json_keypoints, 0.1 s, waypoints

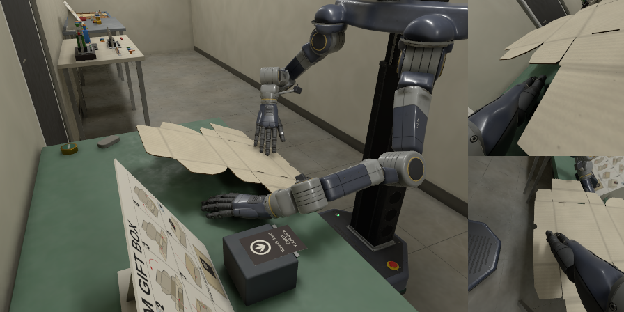R 346 -132 775, -8 -15 -98, 49 85 -17, 30, tips 56 104 74, 27 143 97, 5 154 102, -17 145 97, -40 121 88. L 635 230 741, 24 -25 -94, -65 67 -35, 29, tips 55 -104 75, 27 -143 97, 5 -153 102, -18 -145 98, -39 -121 88. Base. Camera 900 876 1328, -33 -82 -48, -93 38 -2
{"right": {"points": [355.6, -113.8, 893.0, 333.5, -153.5, 779.1, 357.9, -111.0, 770.5], "thumb": [55.6, 103.7, 73.9], "index": [26.8, 143.2, 96.9], "middle": [4.6, 153.9, 102.0], "ring": [-17.4, 145.2, 97.4], "little": [-39.5, 121.0, 87.8]}, "left": {"points": [606.2, 260.6, 853.6, 619.0, 247.0, 732.5, 651.2, 213.6, 749.8], "thumb": [55.4, -103.8, 74.9], "index": [26.8, -143.2, 96.9], "middle": [4.8, -153.3, 102.0], "ring": [-17.6, -144.9, 97.7], "little": [-39.3, -120.6, 88.3]}, "base": [0.0, 0.0, 0.000]}

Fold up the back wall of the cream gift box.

{"right": {"points": [356.7, -113.0, 892.4, 334.0, -152.0, 778.6, 358.8, -110.5, 770.0], "thumb": [55.7, 103.8, 74.5], "index": [26.9, 143.2, 96.8], "middle": [4.7, 153.2, 102.1], "ring": [-17.6, 144.7, 97.6], "little": [-40.0, 122.9, 85.1]}, "left": {"points": [617.5, 218.4, 850.4, 630.3, 203.1, 729.5, 660.7, 168.6, 747.1], "thumb": [55.1, -103.7, 74.7], "index": [26.9, -143.2, 96.8], "middle": [4.9, -153.4, 101.9], "ring": [-17.8, -144.5, 97.9], "little": [-39.9, -123.0, 85.0]}, "base": [-0.7, 0.2, 0.000]}
